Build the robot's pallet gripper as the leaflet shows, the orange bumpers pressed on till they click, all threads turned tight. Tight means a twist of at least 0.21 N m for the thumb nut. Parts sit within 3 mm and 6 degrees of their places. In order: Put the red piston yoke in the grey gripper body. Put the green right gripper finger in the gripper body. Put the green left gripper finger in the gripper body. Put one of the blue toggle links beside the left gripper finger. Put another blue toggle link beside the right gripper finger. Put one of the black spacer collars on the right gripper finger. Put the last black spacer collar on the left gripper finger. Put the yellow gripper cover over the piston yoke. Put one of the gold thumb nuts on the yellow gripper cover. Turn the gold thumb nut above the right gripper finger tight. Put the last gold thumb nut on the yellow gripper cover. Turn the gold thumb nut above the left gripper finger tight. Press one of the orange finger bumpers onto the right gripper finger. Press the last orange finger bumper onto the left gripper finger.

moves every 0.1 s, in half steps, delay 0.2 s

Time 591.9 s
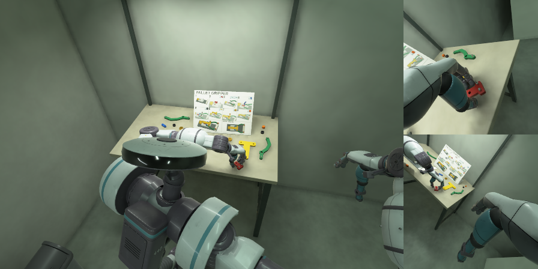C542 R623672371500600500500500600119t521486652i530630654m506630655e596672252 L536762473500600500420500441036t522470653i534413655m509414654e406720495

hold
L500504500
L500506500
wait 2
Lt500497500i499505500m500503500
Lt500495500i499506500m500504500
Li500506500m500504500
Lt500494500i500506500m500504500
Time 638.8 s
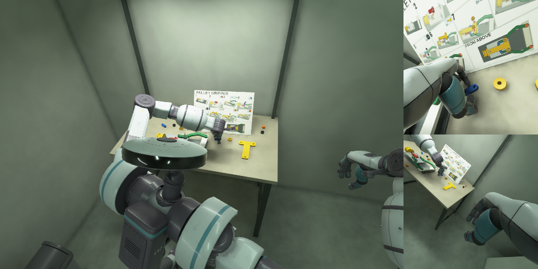C542 R623672371500600500500500600028t522533653i534582655m509582654e596673252 L509767533500600500518500402015t524467633i526416635m508446593e407671503

L500504500
Li500500501
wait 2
Lt500497500i500502501
Lt500495500i500504501
Li500504501
Li500504500
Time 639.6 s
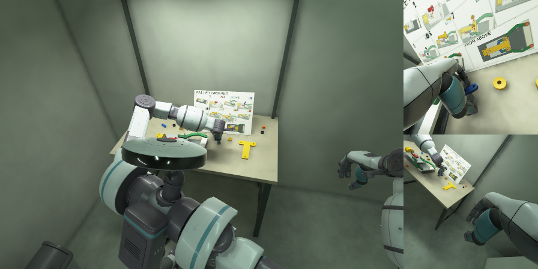C542 R623672371500600500500500600028t522533653i534582655m509582654e596673252 L509767533500600500518500402015t524467633i526417635m508446593e407672503

Li500504500
Lt500499500i500504500
Lt500498500i500504501
Lt500497500i500504501
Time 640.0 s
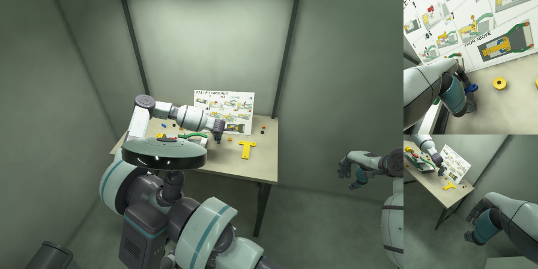C542 R623672371500600500500500600028t522533653i534582655m509582654e596673252 L509768533500600500518500402007t524462633i526422635m508446593e407672503

Lt500496500i500501501
Lt500500499
Lt500498498i500502499m500500497
Lm500501496
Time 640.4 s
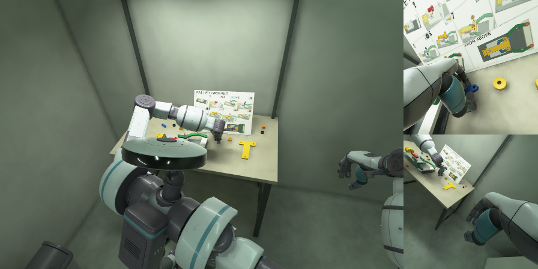C542 R623672371500600500500500600028t522533653i534582655m509582654e596673252 L509767533500600500518500402004t524460634i527426635m508446593e407672503

Lt501496499i501504499m500500496
Lm500500496
Lm500500496
Lm500500496
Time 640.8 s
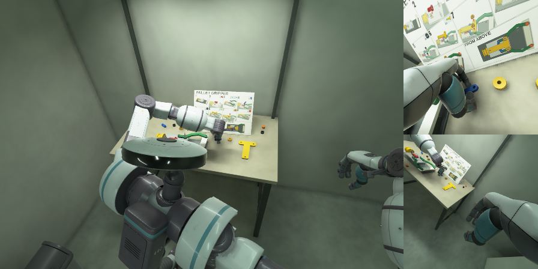C542 R623672371500600500500500600028t522533653i534582655m509582654e596673252 L509768533500600500518500402003t524460633i527426634m508446589e407672503

Lm500500496
L500500500m500500496
L500484500
L498464500t500496499i500504499m500499497
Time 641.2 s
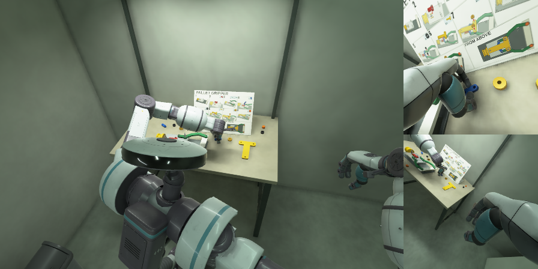C542 R623672371500600500500500600028t522533653i534582655m509582654e596673252 L509768533500600500518500402003t524460633i527426635m509446584e407672503

L494438501500498500500e486468497
L484422497500496500500e480460496
Re500502500 L462410497500488500500e459456492
L433410496500480502500e439458489
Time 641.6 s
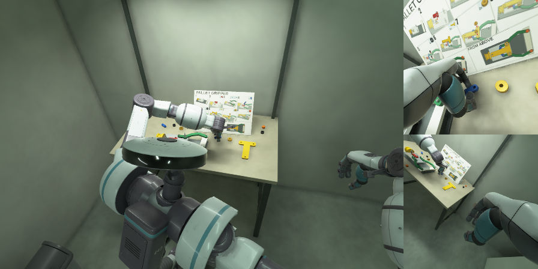C542 R623672371500600500500500600028t522533653i534582655m509582654e596673252 L509762533500600500519500402004t524460633i527427635m509445580e405669503

L407416496500472500500e425466487
L387436492498466502500e414476482
L377450493498462502500e410490480
L373462493498462502500e410494476
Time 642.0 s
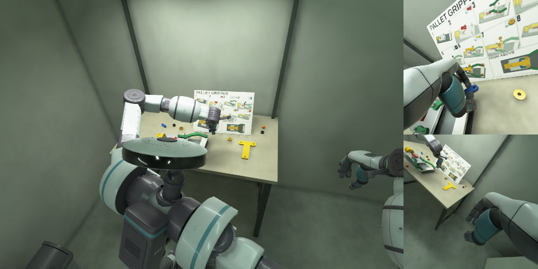C542 R623672371500600500500500600028t522533653i534582655m509582654e596672252 L497744532501600501530501405004t524460633i527427635m509445579e394661501

L369474494498460502500e405502472
L367484494500458502500e409508470
L369502492498458502500e409520468
L375516491498462502500e419522467
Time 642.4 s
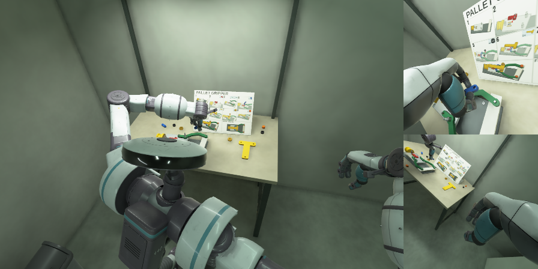C542 R623672371500600500500500600028t522533653i534582655m509582654e596673252 L472735530501600501554500416004t524460633i527427635m509445579e374659496

L391532494498468502500e433524470
L413542496500474502500
L442550497498482502500
L470546499500490502500
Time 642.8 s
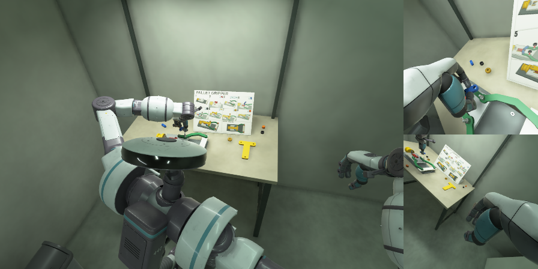C542 R623671371500600500500500600028t522533653i534582655m509582654e596672252 L447737529501600501574500432004t524460633i527427635m509445579e357664489

L488532499
L496514498500498502500
hold
hold
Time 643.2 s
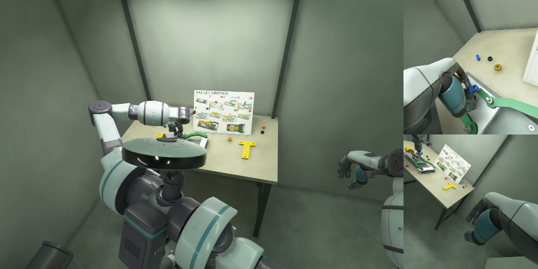C542 R623672371500600500500500600028t522533653i534582655m509582654e596673252 L439746528500600501579500439004t524460633i527427635m509445579e353668487

hold
L500510502502494502500
L498520504502488504500
L498520502502490504500
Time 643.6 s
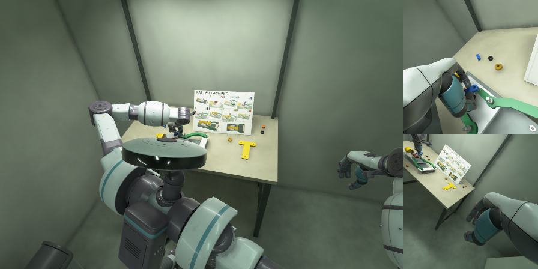C542 R623672371500600500500500600028t522533653i534582655m509582654e596673252 L439746528500600501580500440004t524460633i527427635m509445579e353668487

L500512502
L500508500500498500500
L500508500
L500510500
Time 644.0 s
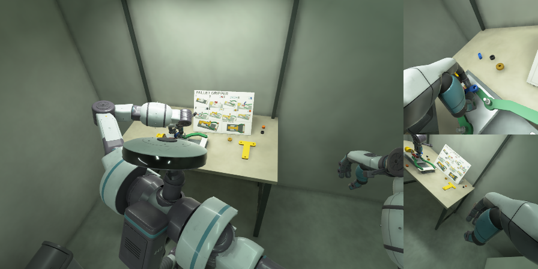C542 R623672371500600500500500600028t522533653i534582655m509582654e596673252 L439750529498600502583503444004t524460633i527427635m509445579e355669488

L500512500e502494502
L500514500e504496502
L500510500
L500506500
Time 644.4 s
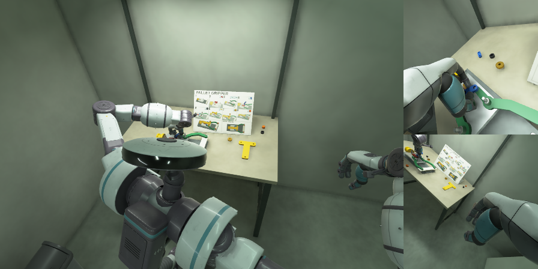C542 R623672371500600500500500600028t522533653i534582655m509582654e596673252 L439752529498600501583502445004t524460633i527427635m509445579e356669489

L500502500
hold
hold
Lt501498499i500502499
Lt499500500i500501500
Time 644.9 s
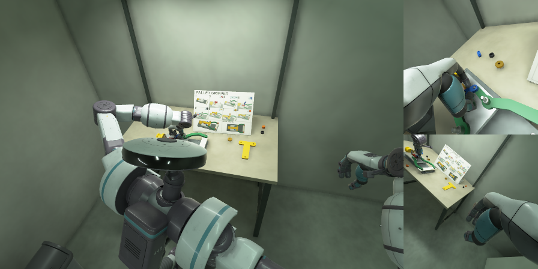C542 R623672371500600500500500600028t522533653i534582655m509582654e596673252 L439753529498600502583502445004t524460633i527427635m509445579e356669489

Lt500501500i500499500
Lt500501500
Lt500501500i500499500
Lt500501500i500498500
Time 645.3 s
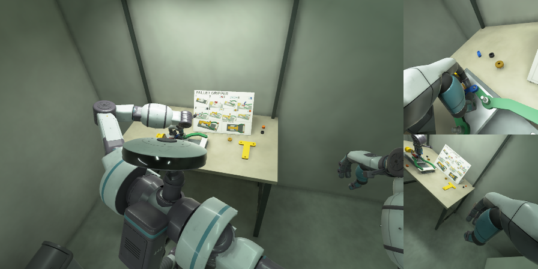C542 R623672371500600500500500600028t522533653i534582655m509582654e596673252 L439753528498600502583502445006t524461633i527425636m509445579e356669489

Lt500505500i499494499m500500501
Li499494500m500501506
Lt500503500m500502509
Lt501500500m500501509
Lm500500507
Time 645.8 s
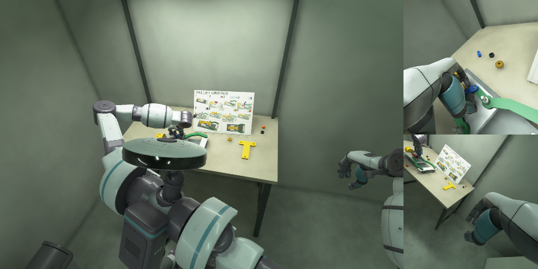C542 R623672371500600500500500600028t522533653i534582655m509582654e596673252 L439753528498600502583502445012t523466633i526420635m509446583e356669489

Lm500499504
hold
Lm500499501
Lm500500501
L500498500t500501500i500498500
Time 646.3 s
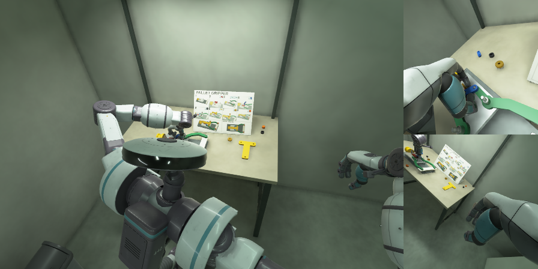C542 R623672371500600500500500600028t522533653i534582655m509582654e596673252 L439753528498600502583502445012t524465633i526419636m509446592e356669489

L500482500t500502500
L498466502500502500500
L491456513500514500500
L482458528500530500500
L472466545500546500500
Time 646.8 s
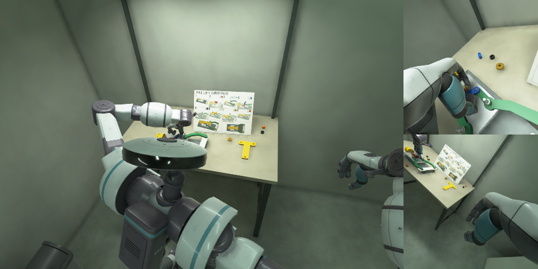C542 R623672371500600500500500600028t522533653i534582655m509582654e596673252 L439749529498600502583502444015t524467633i526417636m509446593e356668489

L463476557500556498500
L457486564500564498500e414518439
L454490568500568498500e414522435
L454494568500570498500e418526435
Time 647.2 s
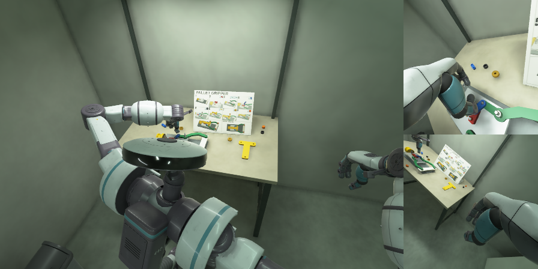C542 R623672371499600500500500600028t522533653i534582655m509582654e596673252 L433743538499600501560502420015t524467633i526417636m509446593e345669482

L454498568500572498500e428530436
L456502568502572498500e439526443
L456504570502570498500
L456510568500568496500
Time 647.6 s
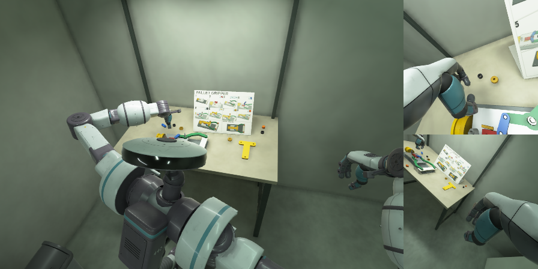C542 R623672371500600500500500600028t522533653i534582655m509582654e596673252 L424742551499600500515500401015t524467633i526417636m509446593e330673470

L456514568500568496500
L459518564502564496500
L461524560502560498500
L465530555500556498500
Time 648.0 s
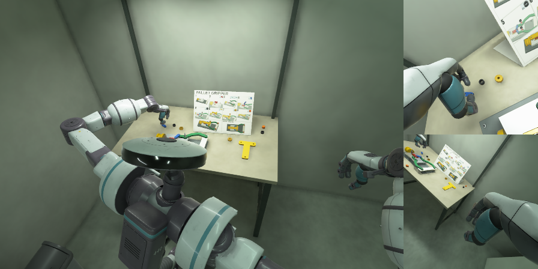C542 R623672371500600500500500600028t522533653i534582655m509582654e596672252 L416744565499600500468499405015t524467633i526417636m509446593e323676464

L469538553500550498500
L474546542500538498500
L484550527502524498500
L491538513502512498500
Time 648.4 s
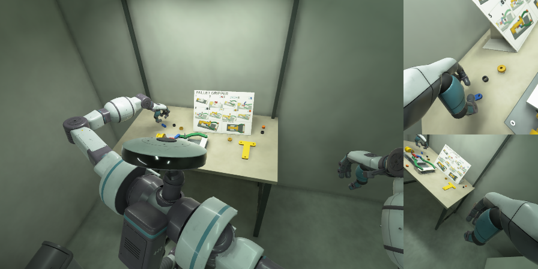C542 R623672371500600500500500600028t522533653i534582655m509582654e596672252 L409750576499600500436499423015t524467633i526417636m509446593e325676466

hold
hold
hold
hold
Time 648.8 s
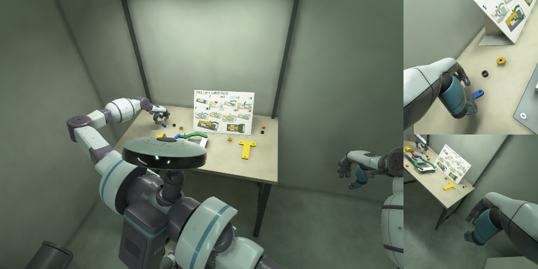C542 R623672371500600500500500600028t522533653i534582655m509582654e596672252 L407757578500600500430500429015t524467633i526417636m509446593e328677469

L500518500
L500534498
L500544498e507498509
L500540498
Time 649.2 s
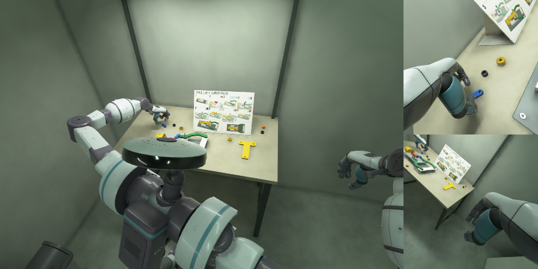C542 R623672371500600500500500600028t522533653i534582655m509582654e596672252 L407759578500600500430500429015t524467633i526417636m509446593e328677469

L500534500
L500528498
L500516500
L500508500
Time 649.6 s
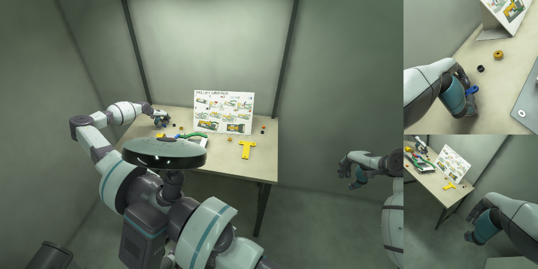C542 R623672371500600500500500600028t522533653i534582655m509582654e596672252 L407766578500600500430500429015t524467633i526417636m509446593e330677470

hold
L500504500
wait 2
Lt500496500i500503500
Lt500495500i500505500
hold
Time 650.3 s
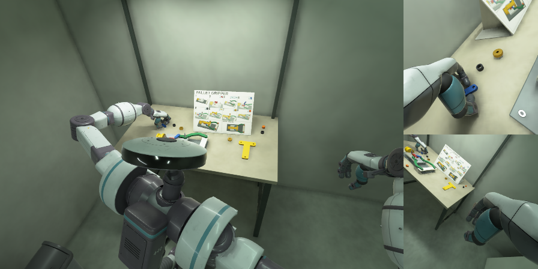C542 R623672371500600500500500600028t522533653i534582655m509582654e596672252 L408767578500600501430501429015t524467633i526417635m509446593e330677471

Li501504501
Li501504501
Lt500499500i501504501
Lt500498500i500504501
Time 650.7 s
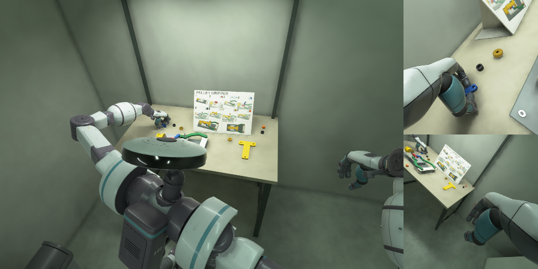C542 R623672371500600500500500600028t522533653i534582655m509582654e596672252 L408768578500600500430501429008t524462633i526422635m509446593e330677471

Lt500496500i500505501
Lt500500499i500500499
Lt500498498i500502498m500500498
Lt500497498m500501496
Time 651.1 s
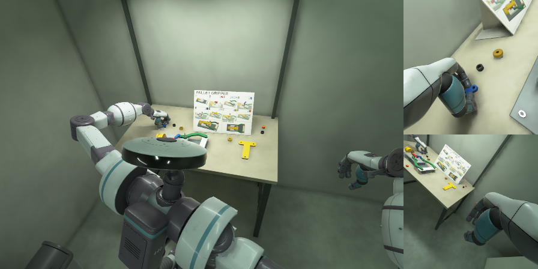C542 R623672371500600500500500600028t522533653i534582655m509582654e596672252 L408767578500600501430501429004t524461634i527427636m509446593e330677471

hold
Lt500496499i500503500m500500496
Lm500500496
Lt501496499i501504499m500500496
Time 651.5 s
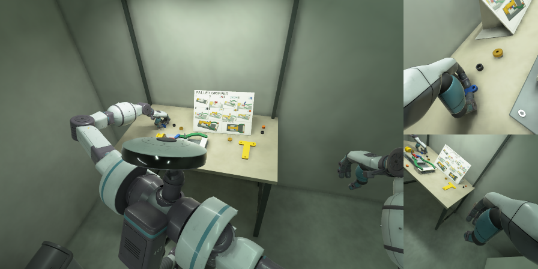C542 R623672371500600500500500600028t522533653i534582655m509582654e596672252 L408768578500600500430501429004t524461633i527427634m509447589e330677471

Lm500500496
hold
L500500500m500500496
L500482500
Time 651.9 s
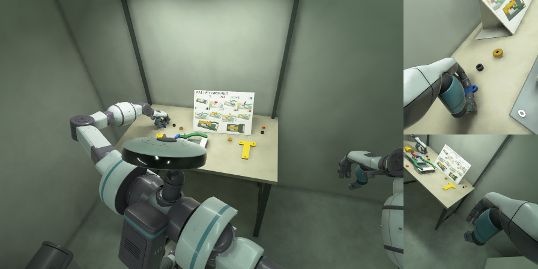C542 R623672371500600500500500600028t522533653i534582655m509582654e596672252 L408768578500600500430501429003t524461633i527427635m509446584e330677471

L499464494m500499497
L499454468500502500500
L501454440500508500500
L526442425500520500500m500499499
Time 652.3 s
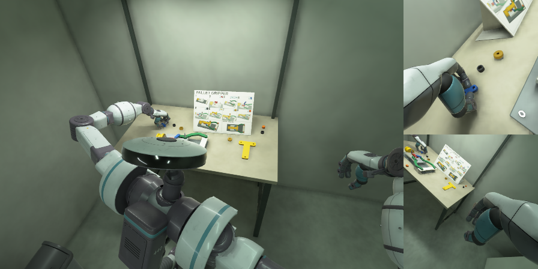C542 R623672371500600500500500600028t522533653i534582655m509582654e596672252 L408765577500600500430500429003t524461633i527427635m509446580e329677470

L556430429500534500500
L584424428498544500500
L591432422498548500500
L586444404498546500500
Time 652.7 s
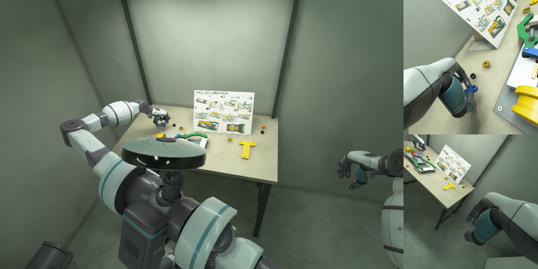C542 R623671370500600500500500600028t522533653i534582655m509582654e596672252 L412753564500600501422501438004t524461633i527427635m509445579e322678463

L573456389498544500500
L555472375496540498500
L545486374496534498500
L532504383496528498500
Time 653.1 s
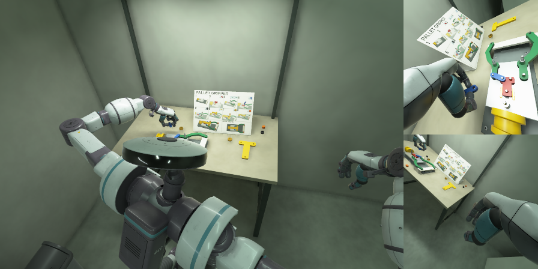C542 R623672371499600500500500600028t522533653i534582655m509582654e596672252 L429742546500600502406500465004t524461633i527427635m509444579e322677462

L525516399498522498500e482514478
L516532428498516498500e488514483
L510538455498510500500e497510492
L504526480e502502498
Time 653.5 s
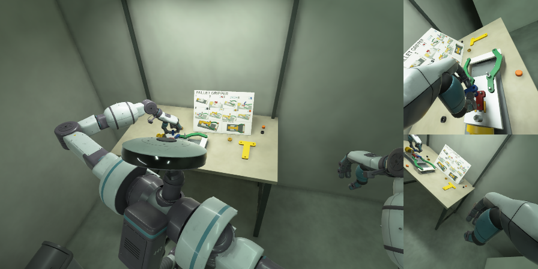C542 R623672371500600500500500600028t522533653i534582655m509582654e596673252 L436741523500600501401501484004t524460633i527427635m509444579e318679457

Le502500500
hold
hold
L500500500
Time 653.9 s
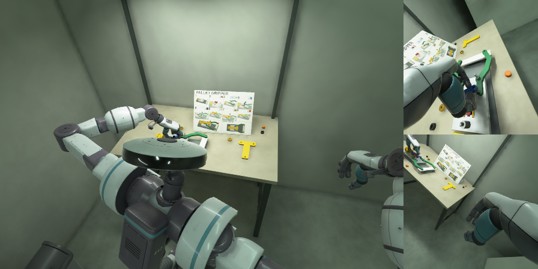C542 R623672371500600500500500600028t522533653i534582655m509582654e596673252 L437746517500600501401500489004t524461633i527427635m509444579e317680456

L500506500500498498500
L502516500500492498500
L502520500500492498500
L500516500
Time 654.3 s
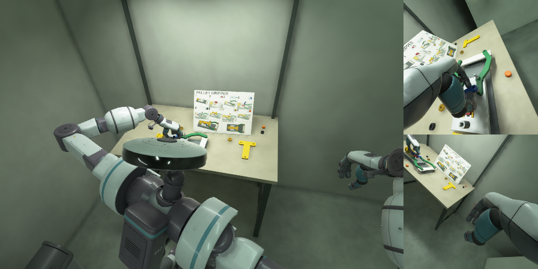C542 R623672371500600500500500600028t522533653i534582655m509582654e596673252 L437747517501600500401501488004t524461633i527427635m509444579e317680456

L500512502
L500510500
L500510500500498500500
L500510500
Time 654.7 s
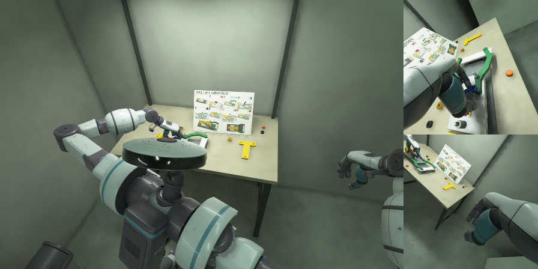C542 R623672371500600500500500600028t522533653i534582655m509582654e596673252 L437750517501600500401502485004t524461633i527427635m509444579e317680456

L500512500
L500512500
L500510500
hold
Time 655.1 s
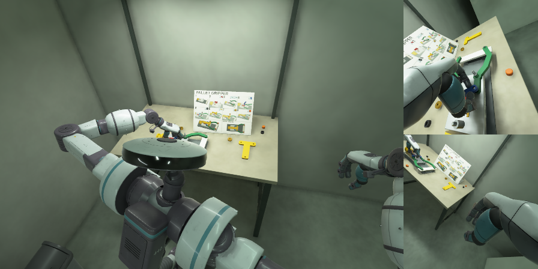C542 R623672371500600500500500600028t522533653i534582655m509582654e596673252 L437753517501600500401502484004t524461633i527427635m509444579e317680456

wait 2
Lt500498499i500502499
Lt500500499i500501500
Lt500501500i500499500
Lt500501500
Lt500501500i500498500
Lt500501500
L500502500t500505500i499495500m500500501
